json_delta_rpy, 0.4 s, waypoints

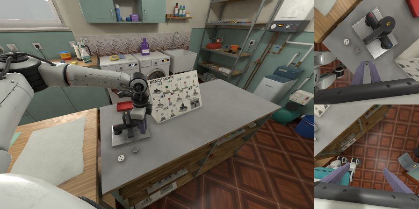R 290 -332 431, 0 0 -100, 0 -100 0, 128. L 439 225 132, 0 0 -100, 97 23 0, 19. Base. Head 22 38. Camera 150 33 558, 73 30 -61, 38 -93 0

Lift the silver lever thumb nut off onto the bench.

{"right": {"position": {"x": 0.0, "y": 0.2, "z": 0.0}}, "left": {"position": {"x": -5.2, "y": -13.8, "z": -49.7}, "rotation": {"roll": -0.5, "pitch": -0.1, "yaw": -49.2}, "grip": 0.00}, "base": {"forward": -0.2, "left": 0.0, "turn_left": 0.0}, "head": {"pan": -0.1, "tilt": 0.0}}
